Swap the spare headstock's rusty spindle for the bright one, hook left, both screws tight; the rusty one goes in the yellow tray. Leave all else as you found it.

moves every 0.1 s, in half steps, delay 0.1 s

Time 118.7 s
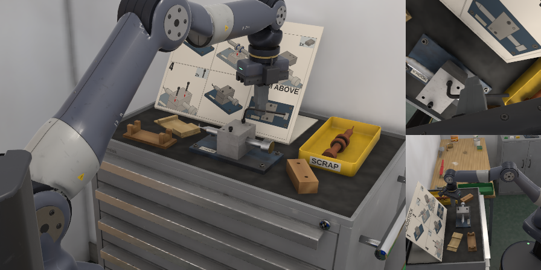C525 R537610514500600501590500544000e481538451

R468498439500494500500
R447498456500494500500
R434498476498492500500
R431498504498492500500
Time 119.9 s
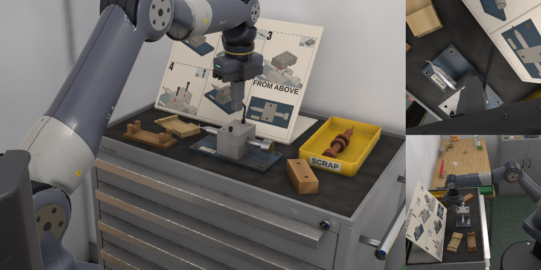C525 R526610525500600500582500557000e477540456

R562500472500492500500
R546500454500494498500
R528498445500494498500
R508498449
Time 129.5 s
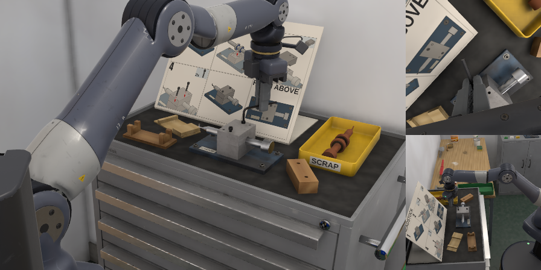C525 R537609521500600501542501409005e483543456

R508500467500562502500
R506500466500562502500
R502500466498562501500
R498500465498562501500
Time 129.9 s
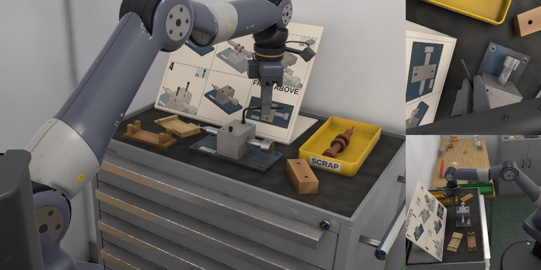C525 R539609515500600502495502400005e482539451

R496500466498554501500
R495500470497542503500
R495500478497528503500
R498500483
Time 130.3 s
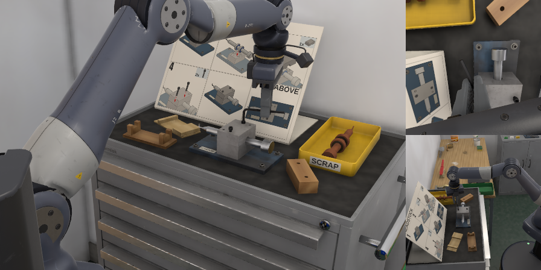C525 R538609512500600502466502406006e481536449

hold
hold
R498498489496494499500
R501498494496484499500
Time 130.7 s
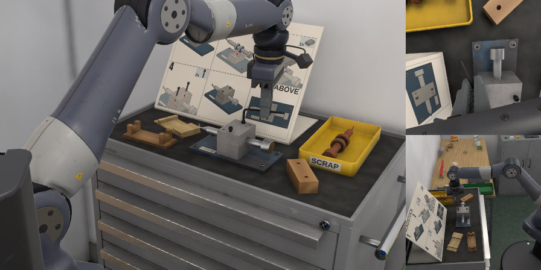C525 R538609512500600502467502406006e481536449

R502496500498478500500
R503494505498476500500
R503490505500482498500
R502486500500488498500
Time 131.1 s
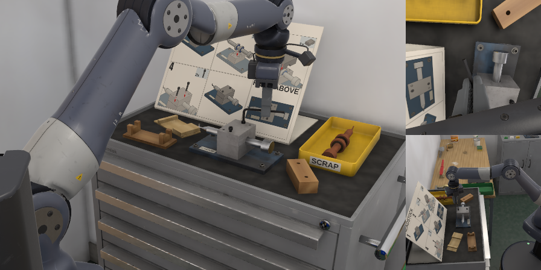C525 R539609513499600500482500402004e482538450

R500482500500484498500
R497486505500472500500
R493490511500450498500
R490494514499430498500
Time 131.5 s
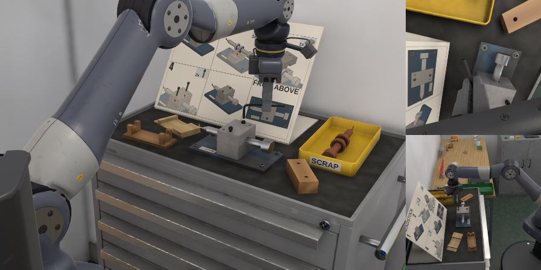C525 R539606514500600500499500400004e482538451

R484496515499420498500
R478498515500418498500
R472496512500416498500
R467496508499416498500
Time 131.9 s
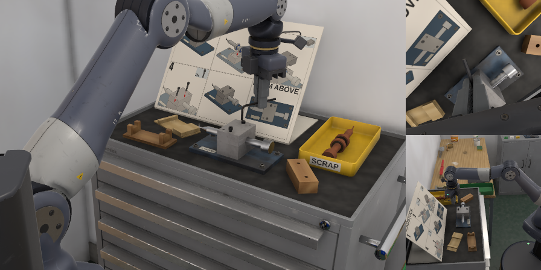C525 R534605518500600501562501422004e480538452

R464498504499416498500
R461496501499414498500
R461496493500418498500
R458498488500418498500
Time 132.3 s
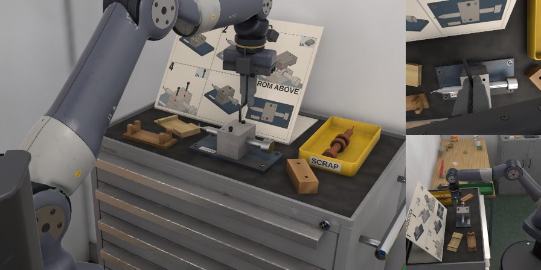C525 R526605518500600500597500475004e475534451

R457498483499416498500
R456496479499416498500
R459496474498420500500
R464496471498424500500
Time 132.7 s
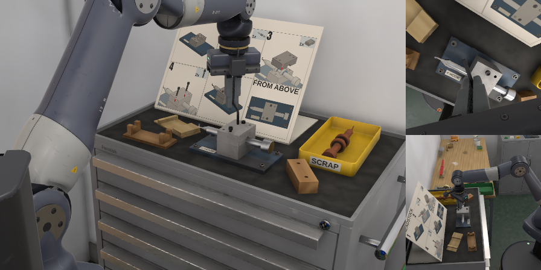C525 R517605514500600500593500537004e469527446

R475498475500444498500
R484498482500462498500
R492498490500482500500
hold
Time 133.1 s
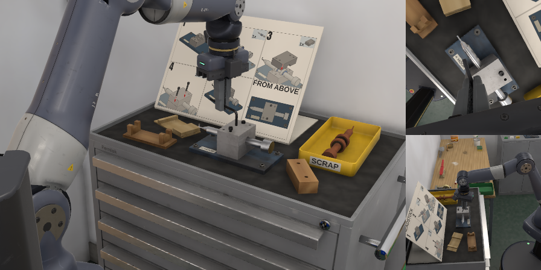C525 R513604510500600500578500563004e466524443

hold
R503500505500518502500
R505502512500536502500
R507502514498546501500
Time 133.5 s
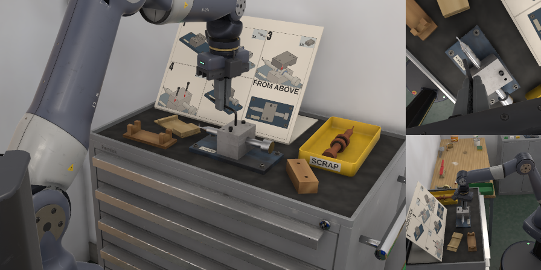C525 R514605512499600500585500552004e467525444

R509502514497550503500
R509500513499548504500
R508500510501540502500
R505502505502524500500
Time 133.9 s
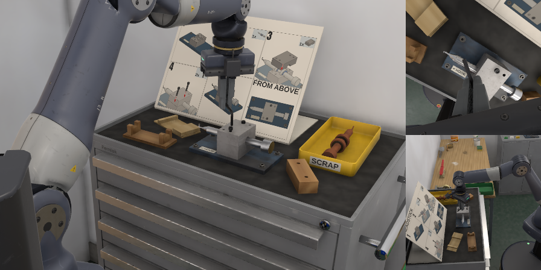C525 R516605515498600499598502520004e469528447

R502506500
R500506498
R500504500
R500504500
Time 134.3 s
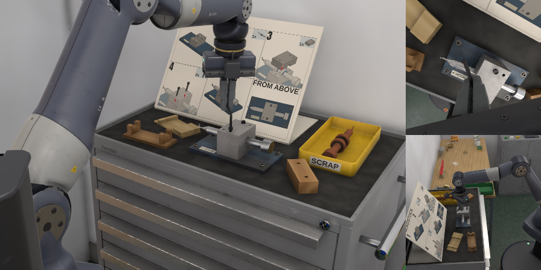C525 R516607515498600500599502517004e469529447

R500504500
R499504498
R499502498500498500500
R493502496500484500500
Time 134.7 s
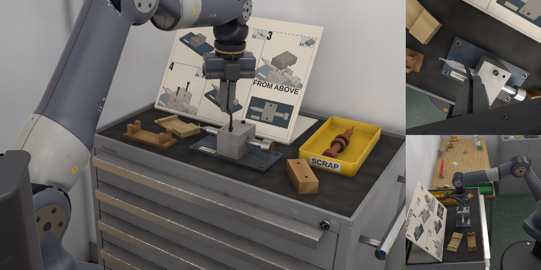C525 R516607515498600500598502517004e469529448

R489504495498474500500
R497504497500494500500
R508504500501522502500
R515504499501538502500
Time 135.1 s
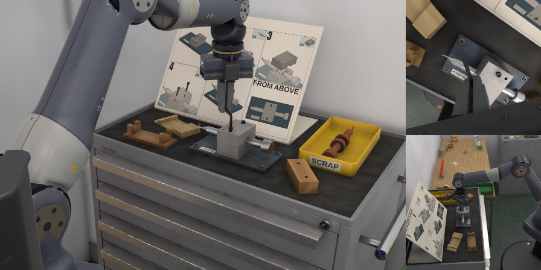C525 R515608515498600499597502523004e469529448

R515504499500538500500
R509504498500524500500
hold
hold
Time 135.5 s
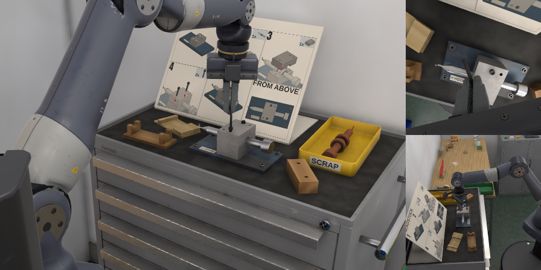C525 R518608516498600500600502502004e471530448

hold
R499502496500500500510
hold
R500502498
hold
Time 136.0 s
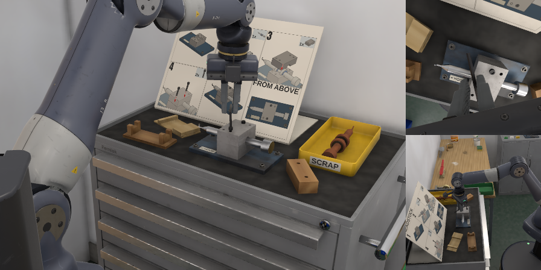C525 R518608515498600499600502502014e471530448

R498488500
R499468498
R490462491
R475476477501500496500
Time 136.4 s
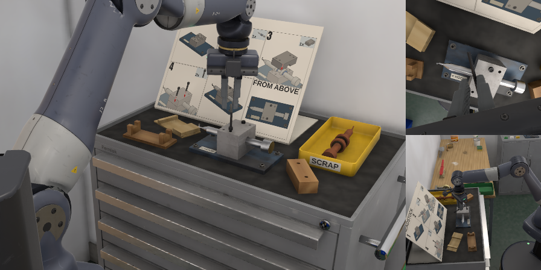C525 R517603515498600500600502502014e470528447

R464500471
R465516473
R476530482500502500486
R488536491
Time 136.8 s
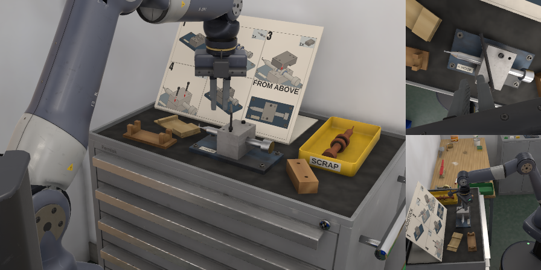C525 R511606510500600500600500501011e465524442

R505530503500498500500
R524512518500496500500
R545502519500496500500
R560500508500494500500
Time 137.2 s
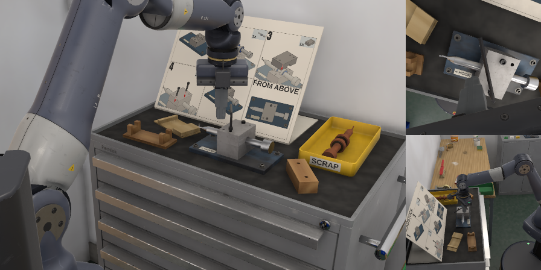C525 R515610512500600500600500503000e468527446

R567498487500492498500
R560498465500492498500
R540500446500494500500
R518500432500494500500
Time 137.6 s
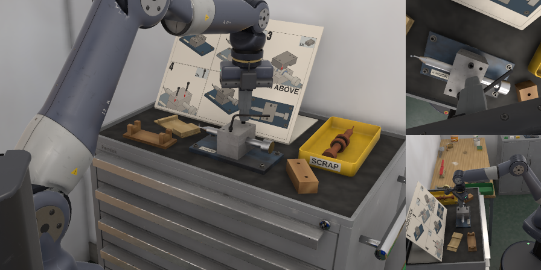C525 R528610506499600500600501509000e474529444

R494498431500494498500
R467498441500494498500
R445498456500492500500
R431500477500492500500
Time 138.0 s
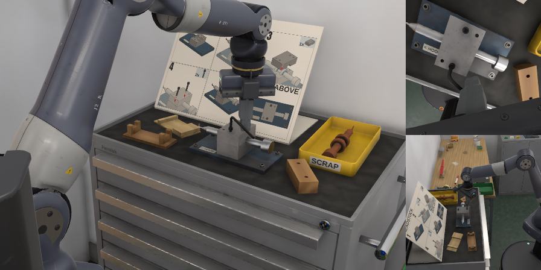C525 R522610494500600501599500514000e468521435

R433500504498494500500
R439498531498494500500
R455498551500492502500
R476500564500492502500
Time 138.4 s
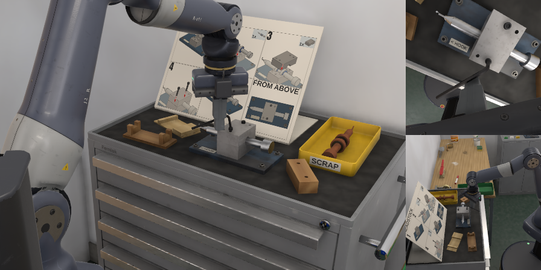C525 R509610499500600500598500520000e462519436

R504500567500494500500
R529500558502494500500
R549498543502492500500
R563498521500492500500
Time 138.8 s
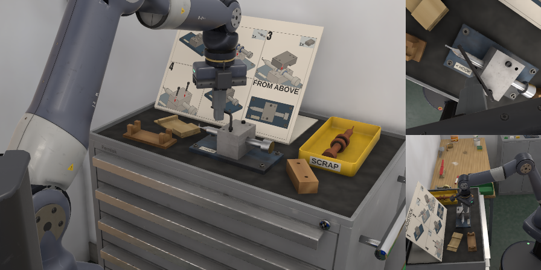C525 R515610512500600500597500525000e468527445

R567498496500494500500
R563500470500494498500
R546500447500492498500
R524498434500492498500
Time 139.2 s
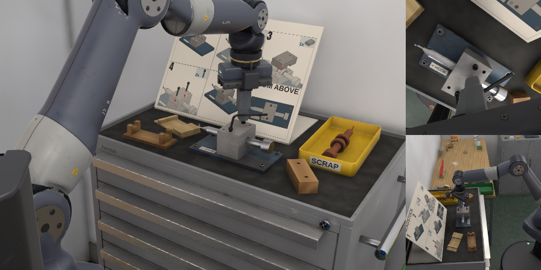C525 R527611507500600500595500530000e474529444

R498498432500494500500
R472498436500494500500
R452500451500494500500
R435500472500492500500
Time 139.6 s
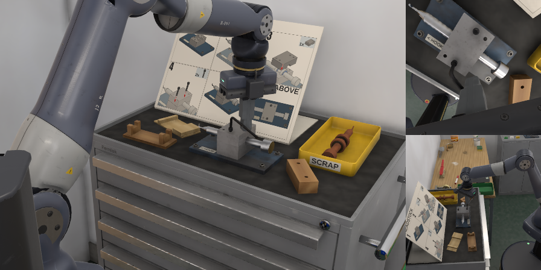C525 R523610494500600501594500535000e468522435

R430500500500492500500
R434498525500494500500
R449498547500494500500
R470498563500492500500
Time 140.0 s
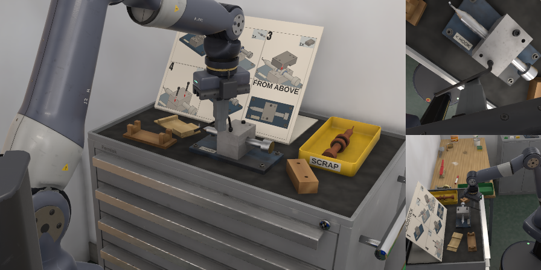C525 R510610498500600501592499540000e462519435

R498500567500492502500
R524500563500494502500
R546500546500494500500
R562498525500492498500
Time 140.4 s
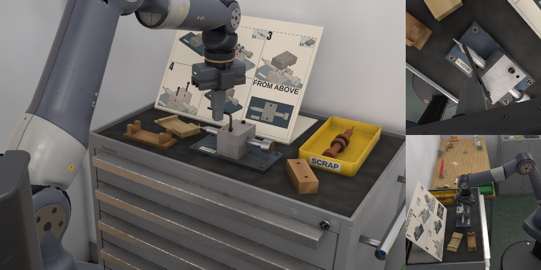C525 R514610512500600500590500544000e467526445

R568498500500492498500
R566500475500494500500
R550500456502494500500
R530498445502494499500
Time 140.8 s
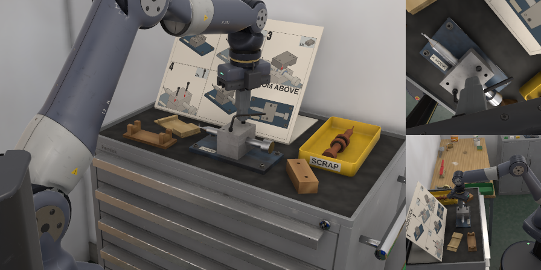C525 R526611509499600500587501549000e473530446

R509498445500494498500
R497498452
R493500469498498500500
R495498486
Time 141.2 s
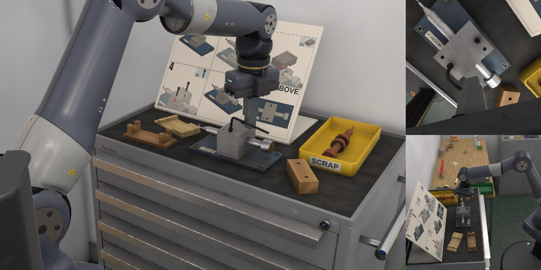C525 R528610499500600501586500552000e473526440

hold
hold
hold
hold
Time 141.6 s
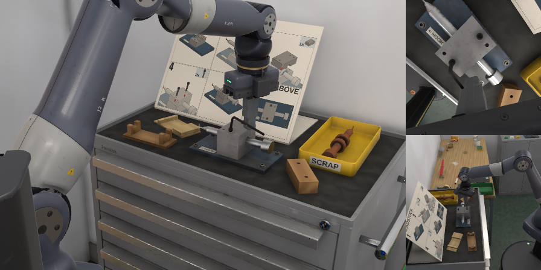C525 R528610498500600500585500552000e472525439

R485500484500498500500
R468500470500496500500
R449498471502494500500
R434500484500492500500
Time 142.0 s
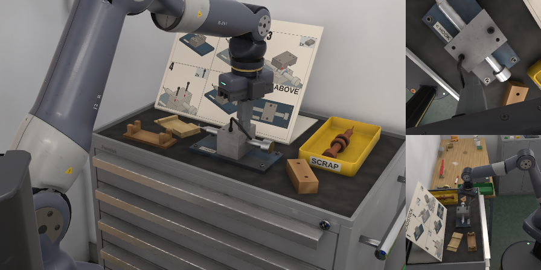C525 R521611494500600500584500554000e468521435

R433500506500492500500
R439498531500494500500
R457498551500494500500
R478500565500492500500
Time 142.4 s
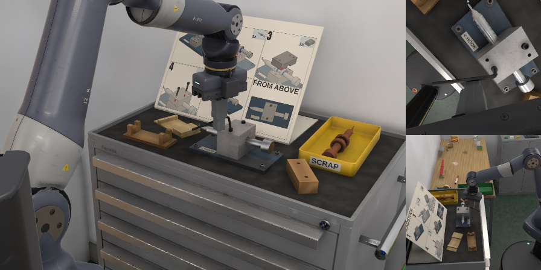C525 R509610499501600500581499559000e462519436

R506500567500492502500
R531498561500494502500
R552498541502494500500
R565500520502492499500
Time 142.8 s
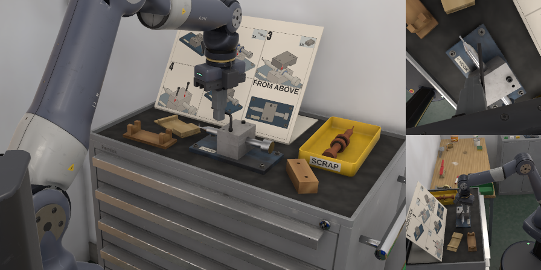C525 R515611512500600500578500563000e468527445

R568500492500492498500
R561500469500494500500
R543498449500494500500
R522498433500492498500
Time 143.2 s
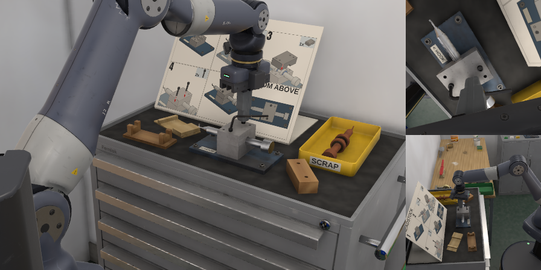C525 R527611507499600500574501567000e474529444

R494498431500492498500
R470498437500494498500
R451500455500494500500
R436500474500494500500
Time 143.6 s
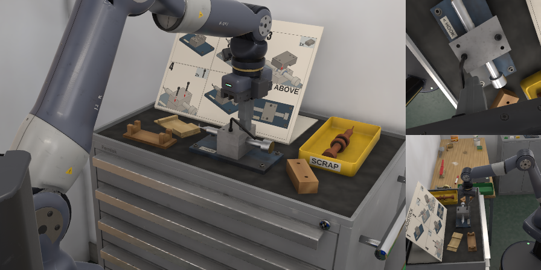C525 R522611494500600501570499571000e468521435

R432500502498494500500
R434498525498492500500
R453500548500492502500
R473498561500494502500
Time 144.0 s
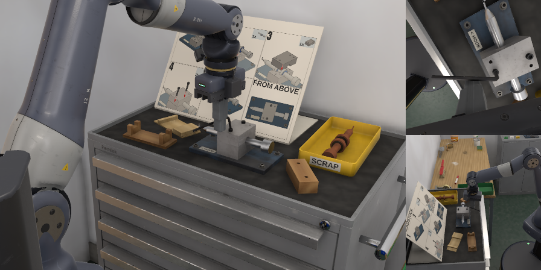C525 R510611497501600500567500574000e463519434

R500500566500494500500
R526498562502492500500
R548498547502492500500
R563498528500494500500
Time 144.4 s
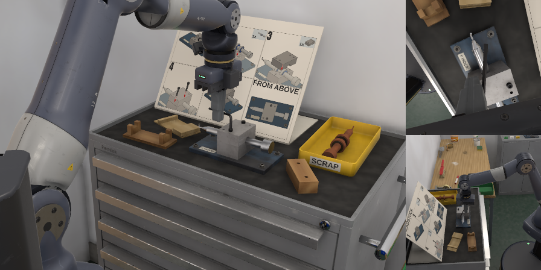C525 R514611512500600500562500578000e467526445

R566500498500494500500
R562500472500492498500
R549498450500492498500
R528498437500494498500
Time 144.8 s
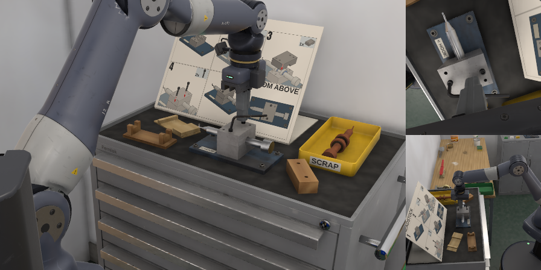C525 R527611507500600500558500582000e474529445

R500500430500494500500
R477500435500496500500
R453498449500498500500
R437498470
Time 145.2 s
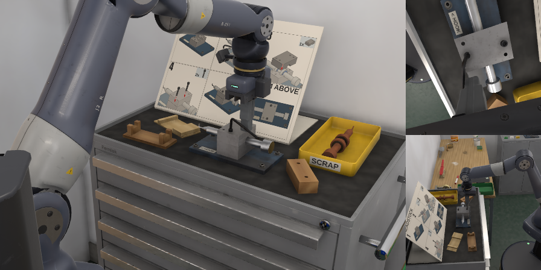C525 R523611494500600501555500583000e469522435

R431500498
R434500519
R449498539
R465498549
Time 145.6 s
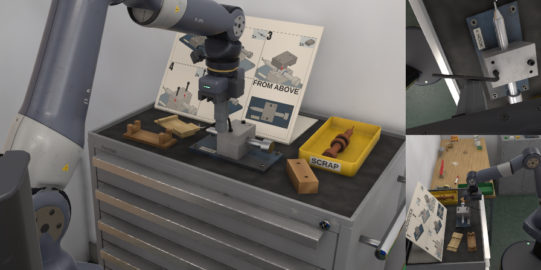C525 R511611496500600500555500583000e463519434

R484500548
R497500536
R500498516
R499492498
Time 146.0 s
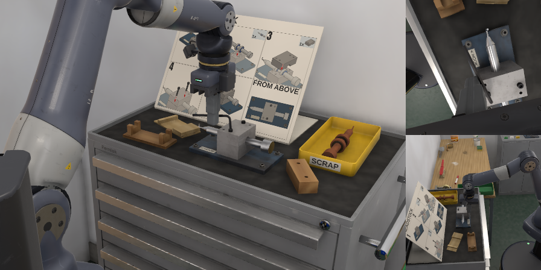C525 R508611505500600500555500583000e463522440

R498468491
R499448496
R499460512
R498488524500500500522
